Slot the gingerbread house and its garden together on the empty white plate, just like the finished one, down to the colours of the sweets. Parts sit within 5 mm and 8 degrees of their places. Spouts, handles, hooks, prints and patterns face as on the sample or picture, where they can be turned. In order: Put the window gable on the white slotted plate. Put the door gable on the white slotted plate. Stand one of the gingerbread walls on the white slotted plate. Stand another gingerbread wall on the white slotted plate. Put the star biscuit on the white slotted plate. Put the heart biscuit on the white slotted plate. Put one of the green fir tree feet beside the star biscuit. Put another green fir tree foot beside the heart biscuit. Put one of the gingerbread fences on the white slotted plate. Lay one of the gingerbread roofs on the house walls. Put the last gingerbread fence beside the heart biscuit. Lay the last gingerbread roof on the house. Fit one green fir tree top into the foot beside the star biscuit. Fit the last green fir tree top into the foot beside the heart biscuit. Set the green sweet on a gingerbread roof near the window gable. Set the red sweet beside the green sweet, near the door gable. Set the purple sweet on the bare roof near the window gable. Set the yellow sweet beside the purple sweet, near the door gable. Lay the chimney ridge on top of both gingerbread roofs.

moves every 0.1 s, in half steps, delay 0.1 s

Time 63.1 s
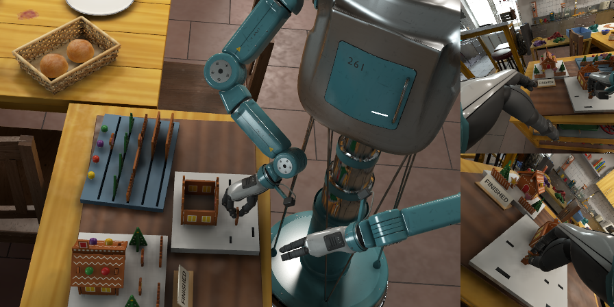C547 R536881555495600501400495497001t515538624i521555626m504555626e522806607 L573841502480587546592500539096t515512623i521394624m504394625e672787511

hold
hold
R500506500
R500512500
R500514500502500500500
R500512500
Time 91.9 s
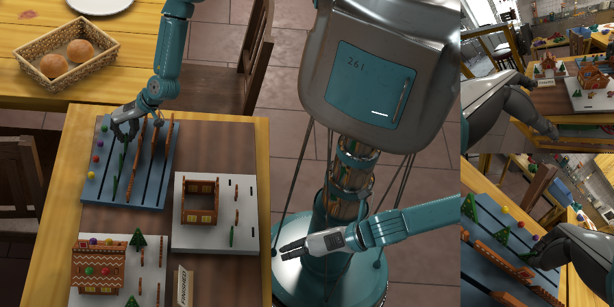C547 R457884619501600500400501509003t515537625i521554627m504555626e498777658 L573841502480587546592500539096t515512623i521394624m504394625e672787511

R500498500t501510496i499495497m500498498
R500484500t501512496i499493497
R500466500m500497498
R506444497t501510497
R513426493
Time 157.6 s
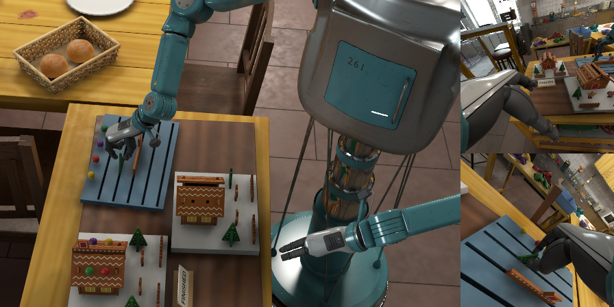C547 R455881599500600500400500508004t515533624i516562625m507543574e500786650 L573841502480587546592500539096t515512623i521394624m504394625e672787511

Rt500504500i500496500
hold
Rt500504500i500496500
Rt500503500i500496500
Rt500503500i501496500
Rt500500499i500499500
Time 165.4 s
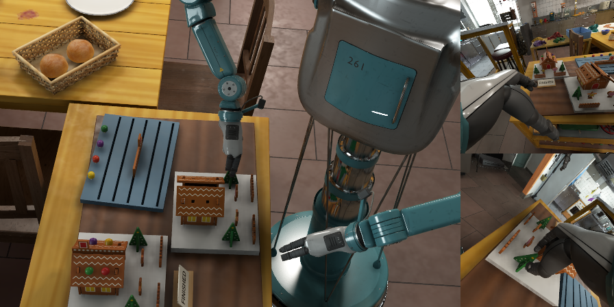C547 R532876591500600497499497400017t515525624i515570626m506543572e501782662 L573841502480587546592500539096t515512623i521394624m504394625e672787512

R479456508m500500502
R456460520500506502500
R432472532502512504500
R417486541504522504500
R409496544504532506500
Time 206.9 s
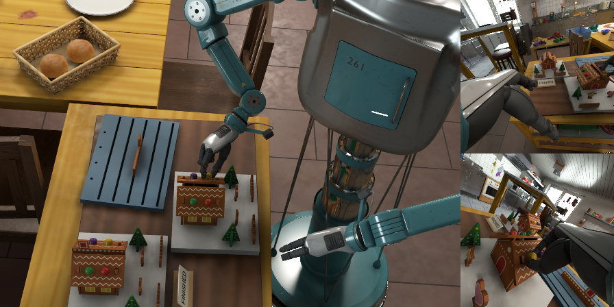C547 R516870577480589459424459449007t515530625i515561626m507545563e508797658 L573841502480587546592500539096t515512623i521394624m504394625e672787511

Rt500498500i500503500
Rt500498500i500504500
Rt500494500i499508500m500500502
R500502498i499509500m500499507
Ri499508500m500499505
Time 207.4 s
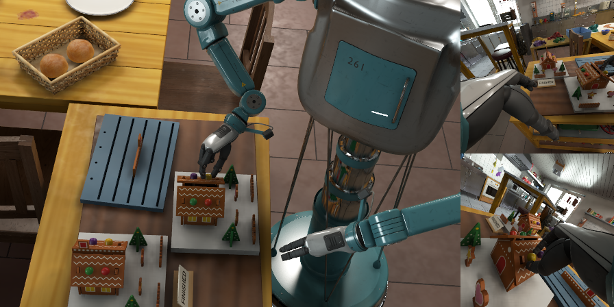C547 R516870577480589459424459449013t515526625i515565625m507544564e508797658 L573841502480587546592500539096t515512623i521394624m504394625e672787511

Rt501497500i500506501
R498496504m500499504
R499486512t501501499m499500506e490484503
R500476518t500507499i501495499m499501504
R500472522t500511498i501490498m500501498
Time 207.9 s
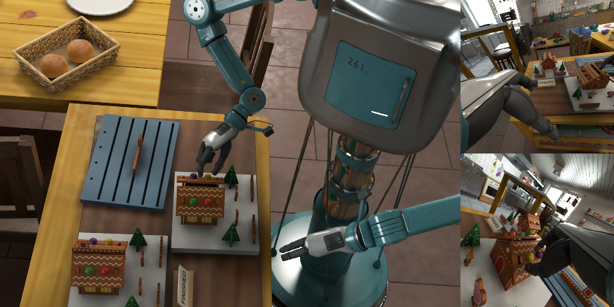C547 R516867579480589458424459449017t516526624i515571626m506543573e507794659 L573841502480587546592500539096t515512623i521394624m504394625e672787511

R500480520t500499501i500498500m500501501
Rt500501500i500497500m500500501
Rt500495501i500502501m500500502
Ri500501500m500500502
R500500500
Rt500497501i499503501
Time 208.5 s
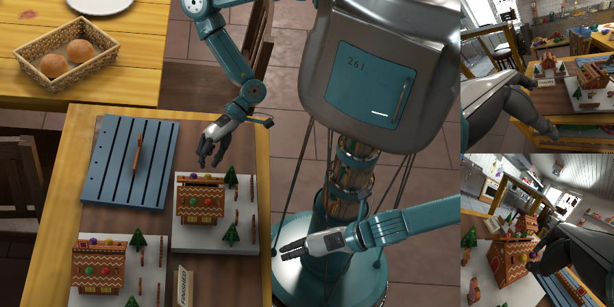C547 R516864582480589459424459449015t515526624i516568625m506543574e506791661 L573841502480587546592500539096t515512623i521394624m504394625e672787511

Rt500490502i500512502m500501508
Rt500482502i501518502m498512532
Rt500471499i504526499m497541547
Rt500472497i505525497m498554539
Rm500543517
Rt500491498m501521502
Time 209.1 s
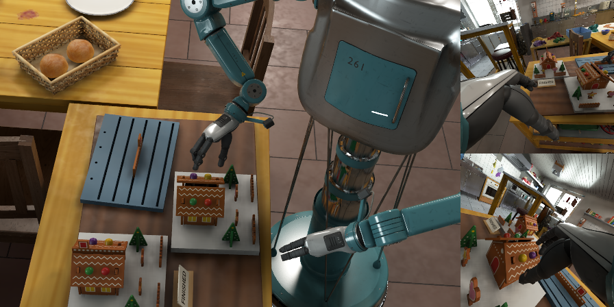C547 R516864582480589459424459449076t515497625i519597626m503579623e506791661 L573841502480587546592500539096t515512623i521394624m504394625e672787511

Ri501503499m500513499
hold
Rm500505500
Rt500505501i500490501m500492500
Rt500511501i500485501m500488500
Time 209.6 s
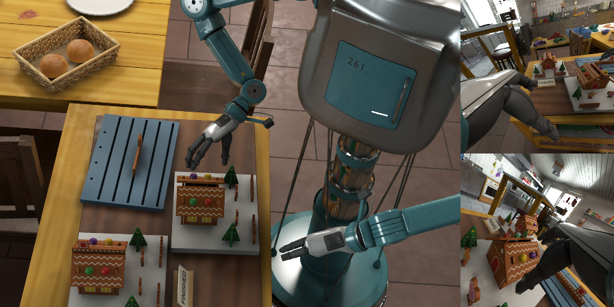C547 R516864582480589459424459449096t515488623i521605624m504606625e506791661 L573841502480587546592500539096t515512623i521394624m504394625e672787511

Rt500513501i500486501m500489500
Rt500512500i500487500m500489500
Rt500512500i500487500m500488500
Rt500512500i500488500m500488500
Rt500512500i500488500m500488500
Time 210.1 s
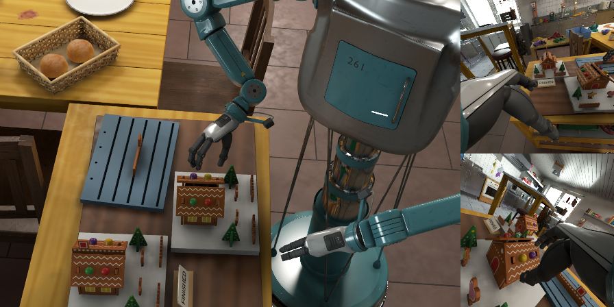C547 R516864582480589459424459449065t515505624i521583625m504588625e506791661 L573841502480587546592500539096t515512623i521394624m504394625e672787511

Rt500511500i500488500m500488500
Rt500510500i500488500m500488500
Rt500510500i500489500m500487500
Rt500510500i500495500m500489500
Rt500510500i500497500m500494500
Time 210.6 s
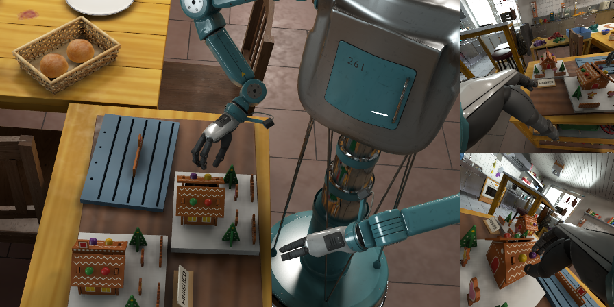C547 R516864582480589459424459449029t515522625i521564626m504568626e506791661 L573841502480587546592500539096t515512623i521394624m504394625e672787511

Rt500501499i500497499m500499499
Rt500504499i500495499m500497499
Rt500501500i501500500m500499500
Rt500504500i500499500m500499500
Rt500507498i500497499m500498499
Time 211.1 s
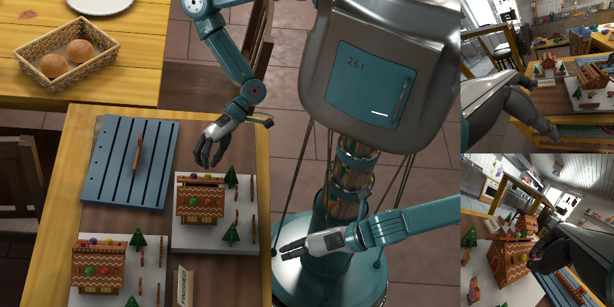C547 R516864582480589459424459449014t515531624i521560625m504561625e506791661 L573841502480587546592500539096t515512623i521394624m504394625e672787511

Rt499500500i500501500m501500500
Rt500499501m500501501
Ri500503501m500501501
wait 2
R494496503
R485490509
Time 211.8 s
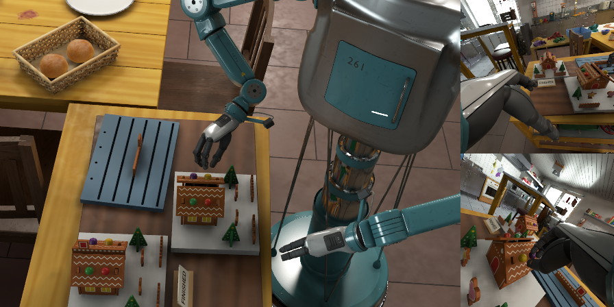C547 R516864582480589459424459449014t515532625i521561625m504561626e506791661 L573841502480587546592500539096t515512623i521394624m504394625e672787511

R467488519502504498500
R448494528504510496500
R435500538509520491500
R428504544515530485500
R426506546517536483500
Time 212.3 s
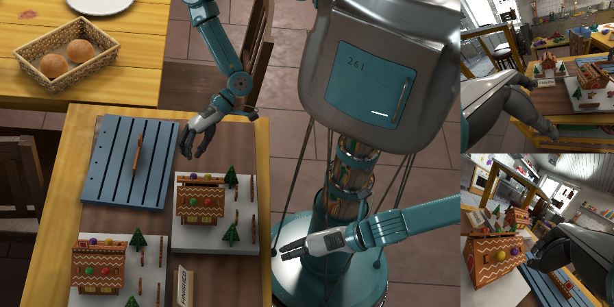C547 R503863589481592465417466455014t515532625i521561625m504561626e503784665 L573841502480587546592500539096t515512623i521394624m504394625e672787511

R428508546518540480500
R428512548518540480500
R428514548518540480500
R428516550519538482500
R432520550518538480500
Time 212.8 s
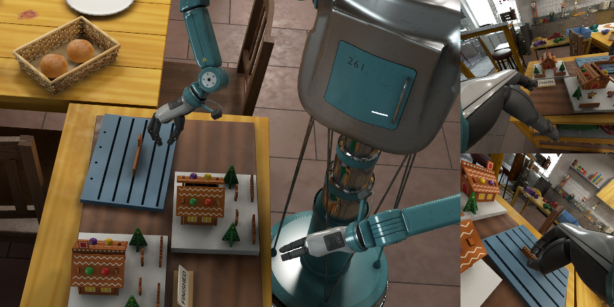C547 R484866603490599486402488485014t515532625i521561625m504561626e500775666 L573841502480587546592500539096t515512623i521394624m504394625e672787511

R434524550517534483500
R436526548513528487500
R449528540509518493500
R468526525
R485520513502502500500
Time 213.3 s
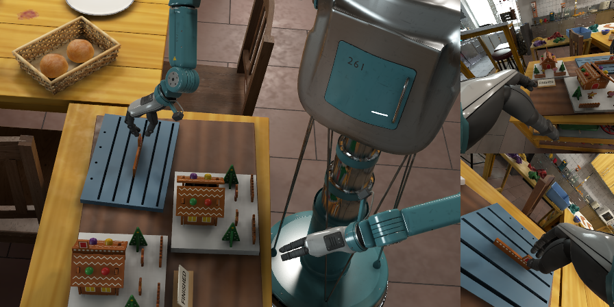C547 R468873616500600499400500509014t515532625i521561625m504561626e499773665 L573841502480587546592500539096t515512623i521394624m504394625e672787511

R494510504
hold
R500500500
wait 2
R500514500e497504490
R500526500500498500500e499514486
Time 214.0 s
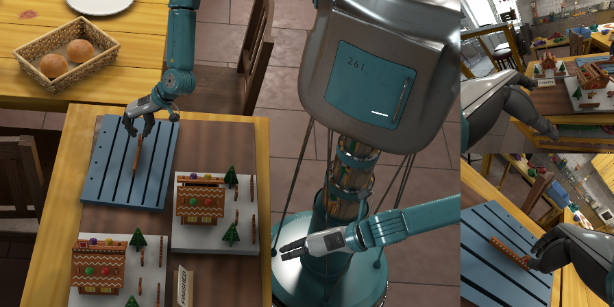C547 R467875617500600500400500509014t515532625i521561625m504561626e499775665 L573841502480587546592500539096t515512623i521394624m504394625e672787511

R500528498e503520490
R500526500
hold
R500504500
R500500500
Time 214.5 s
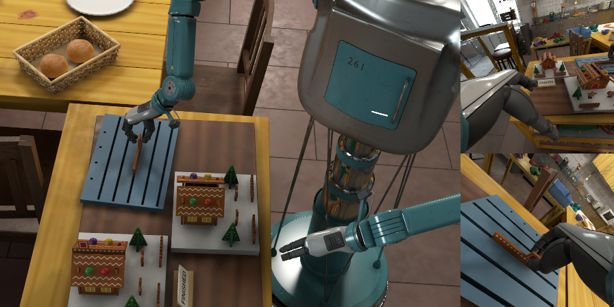C547 R467881617500600500400500508014t515532625i521561625m504561626e500779662 L573841502480587546592500539096t515512623i521394624m504394625e672787511

hold
Rt500504500i500497500m500497500
Rt500506500i500495500m500494500
Rt500506500i500495500
Rt500506500i500494500m500494500
Rt500501500i500494500m500499500
Rt500504499i500498499m500498499
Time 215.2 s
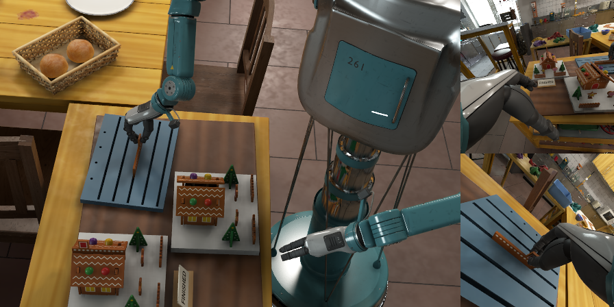C547 R467881617500600500400500508003t515537625i521556626m504556626e500779662 L573841502480587546592500539096t515512623i521394624m504394625e672787511

Rt501509497i499497498m500498498
Rt501513495i499495497m500497498
hold
Ri500493497m500496498
R500498500
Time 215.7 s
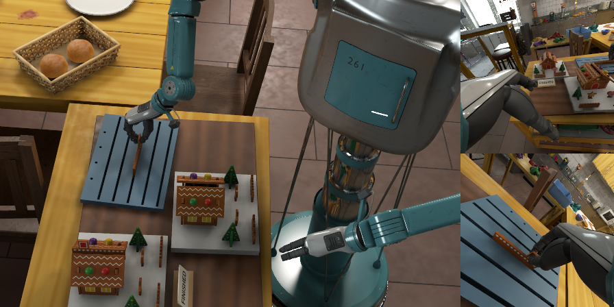C547 R467881617500600500400500508002t515539624i521555625m504556625e500779662 L573841502480587546592500539096t515512623i521394624m504394625e672787511

R500482500
R502464498
R507448489500496500500
R514440479502490500500
R523440466500476500500
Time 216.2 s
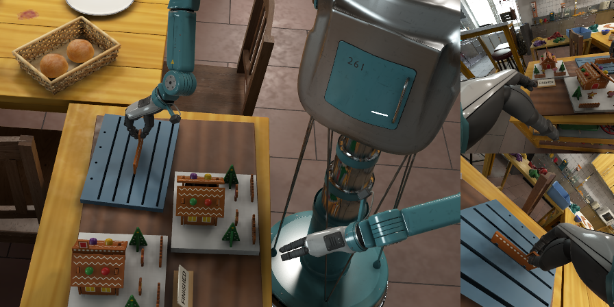C547 R468874616500600500400500507001t515539624i521555625m504555625e499774664 L573841502480587546592500539096t515512623i521394624m504394625e672787511

R530444457500462500500
R532450457500454500500
R531458459500450500500
R529462459498448500500
R528464457498448500500
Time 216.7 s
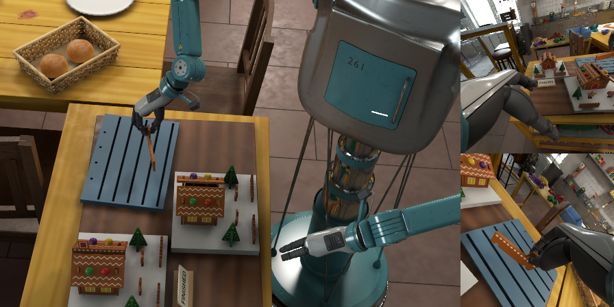C547 R476859604499600500405499468001t515539624i521555625m504555625e498763669 L573841502480587546592500539096t515512623i521394624m504394625e672787511

R530464457500448500500
R530466455500448500500
R530468455498448500500
R532472455498448500500
R532472453500448500500
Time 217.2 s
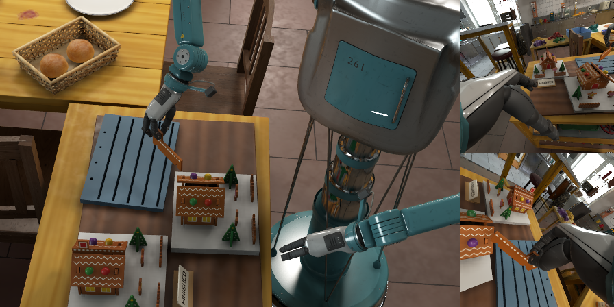C547 R483851593499600499428499431001t515539624i521555625m504555625e498759670 L573841502480587546592500539096t515512623i521394624m504394625e672787511

R534474453500448500500
R534480451498448500500
R534482449498448500500
R536486449500448502500
R538488447500450502500
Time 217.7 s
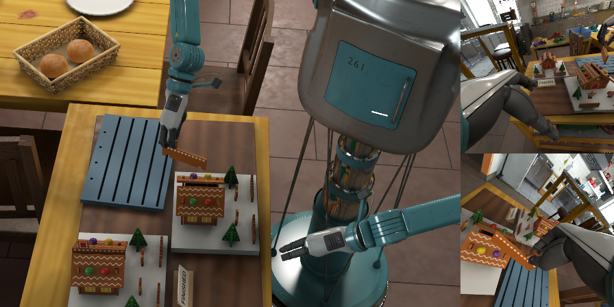C547 R492845580499600498469498405001t515539624i521555625m504555625e498761668 L573841502480587546592500539096t515512623i521394624m504394625e672787511

R539498442500458500500
R537508445500470500500
R527520462500484500500
R516526479500494500500
R507518491
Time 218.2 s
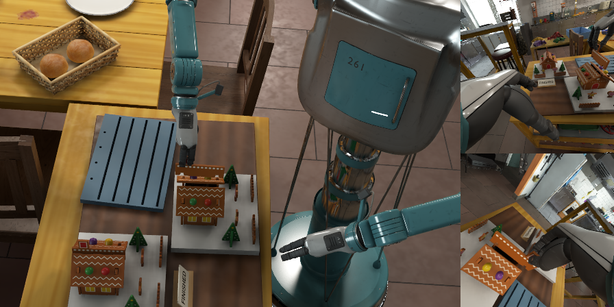C547 R502845566499600498501498400001t515539624i521555625m504555625e496771658 L573841502480587546592500539096t515512623i521394624m504394625e672787511

R502506498
hold
hold
hold
R498508500500498498500
R496516500498496498500
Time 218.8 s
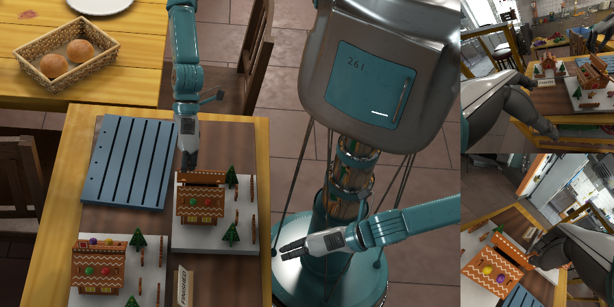C547 R503847565499600498501498400001t515539624i521555625m504555625e496773657 L573841502480587546592500539096t515512623i521394624m504394625e672787511

R498516500
R500512500500498500500
R502510500
R500510500
R500508500
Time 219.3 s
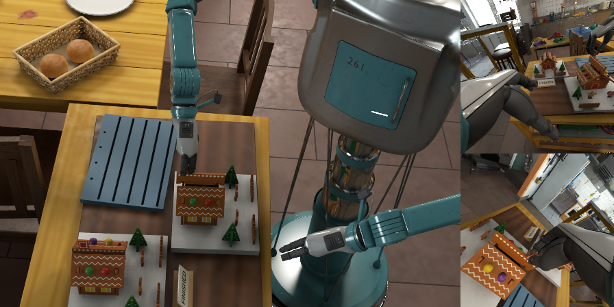C547 R502851565500600497504497400001t515539624i521555625m504555625e496774656 L573841502480587546592500539096t515512623i521394624m504394625e672787511

hold
hold
hold
hold
R500512500500502498500e497498494
R500524500
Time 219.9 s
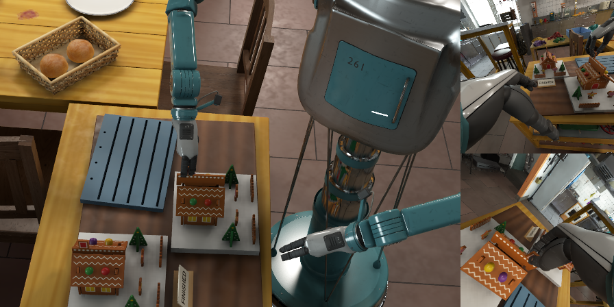C547 R502852565500600497504497400001t515539624i521555625m504555625e496775656 L573841502480587546592500539096t515512623i521394624m504394625e672787511

R500528500
R502526502
R502518502
hold
hold
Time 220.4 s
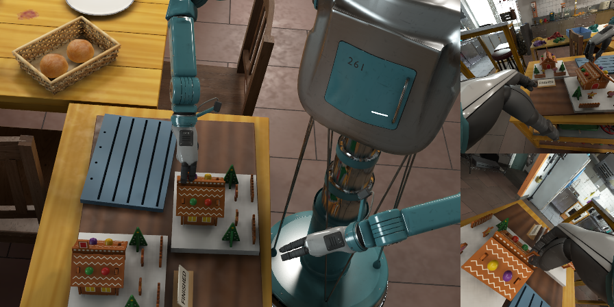C547 R503858565501600497503497400001t515539624i521555625m504555625e497777654 L573841502480587546592500539096t515512623i521394624m504394625e672787511

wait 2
Rt500505499i499496499m500498500
Rt500499500i500499500m500499500
Ri500501500m500501500
Rt500499500i500502500m500502500
Rt500499500i500503500m500503500
Rt500498500i500503500m500503500
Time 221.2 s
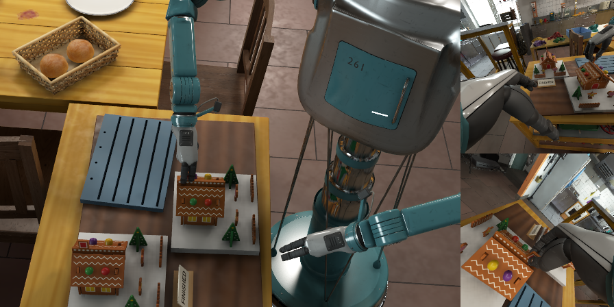C547 R503858566501600497503497400005t515537624i521557625m504557626e497777654 L573841502480587546592500539096t515512623i521394624m504394625e672787511

Rt500492500i500508500m500508500
Rt500487500i500513500m500513500
Rt500483500i500517500m500516500
Rt500482500i500518500m500517500
Rt500481500i500518500m500517500
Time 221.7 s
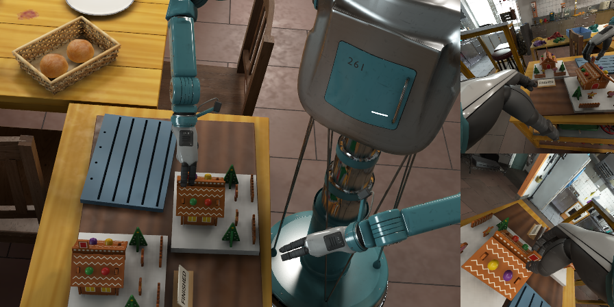C547 R503858566501600497503497400031t515524625i521571625m504571626e497777654 L573841502480587546592500539096t515512623i521394624m504394625e672787511

Rt500481500i500517500m500518500
Rt500482500i500515500m500518500
Rt500483499i500516499m500517500
Rt500487498i500512498m501513499
hold
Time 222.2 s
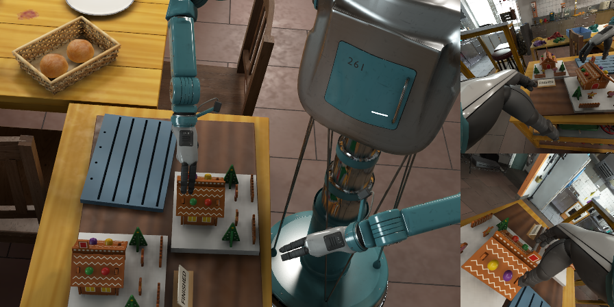C547 R503858565501600497503497400089t515495625i521599626m504599626e497777654 L573841502480587546592500539096t515512623i521394624m504394625e672787511

hold
Ri500501500m500501500
R500490500
R500476498
R500462504
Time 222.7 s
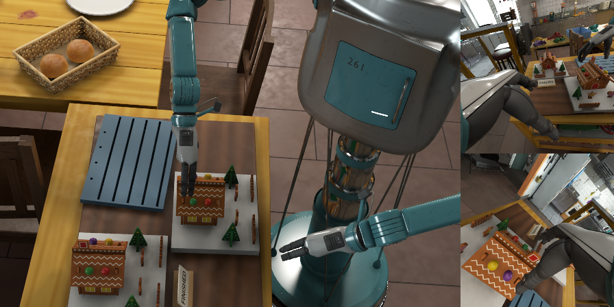C547 R503858566501600497503497400096t515488623i521606624m504607625e497776654 L573841502480587546592500539096t515512623i521394624m504394625e672787511

R503454512500502500500
R508454523502510500500
R513460539502522500500
R517466555502534500500
R520470565502542500500
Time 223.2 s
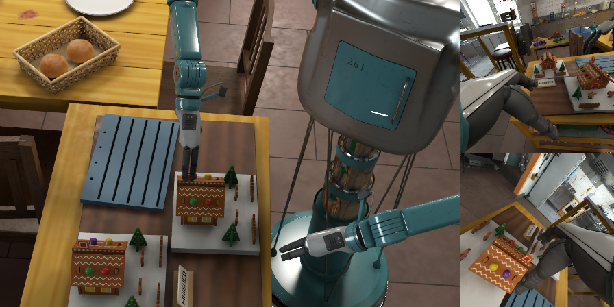C547 R504847570501600498495498400096t515488623i521606624m504607625e496769661 L573841502480587546592500539096t515512623i521394624m504394625e672787511

R522474566502544500500
R521478560502540500500
R516482551502528500500
R512484541502514500500
R508488527
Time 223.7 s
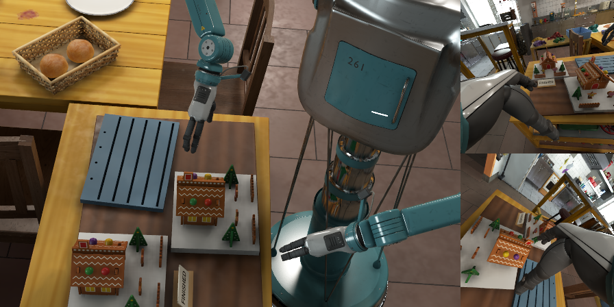C547 R509840587500600499461499408096t515488623i521606624m504607625e499757671 L573841502480587546592500539096t515512623i521394624m504394625e672787511

hold
R500500502500500498500
hold
hold
hold
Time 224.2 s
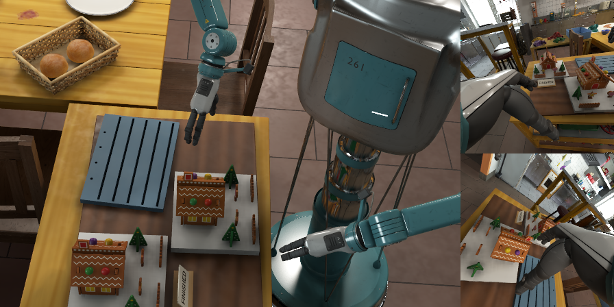C547 R510838590500600500459500409096t515488623i521606624m504607625e499753673 L573841502480587546592500539096t515512623i521394624m504394625e672787511

hold
hold
hold
hold
hold
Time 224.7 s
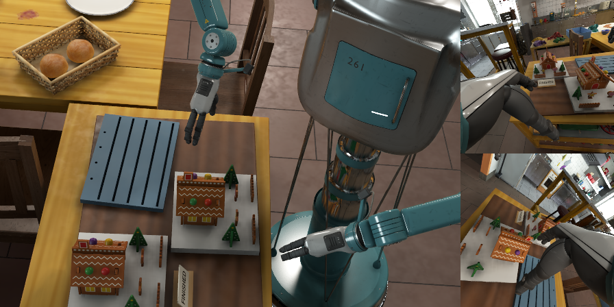C547 R510838590500600500459500409096t515488623i521606624m504607625e499753673 L573841502480587546592500539096t515512623i521394624m504394625e672787511

hold
hold
